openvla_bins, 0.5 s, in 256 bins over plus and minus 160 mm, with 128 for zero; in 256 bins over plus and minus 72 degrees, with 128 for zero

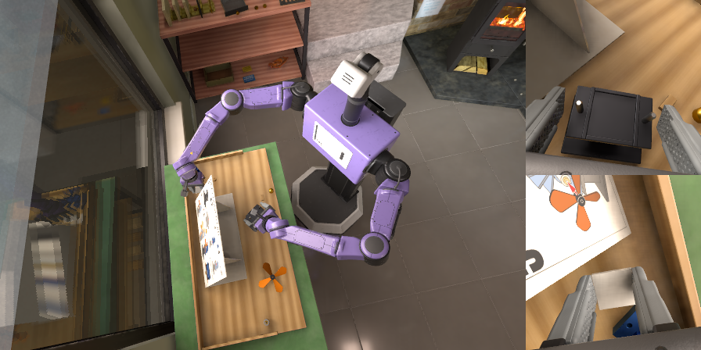R -306 68 1364, 9 50 86, -100 6 6, 38. L -34 170 1261, -46 -17 87, 68 -70 23, 94. Base. Camera 1314, -9 -39 -92

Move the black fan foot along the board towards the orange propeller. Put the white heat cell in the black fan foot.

161 58 79 130 137 147 75 134 125 98 128 128 127 255 128 128 128
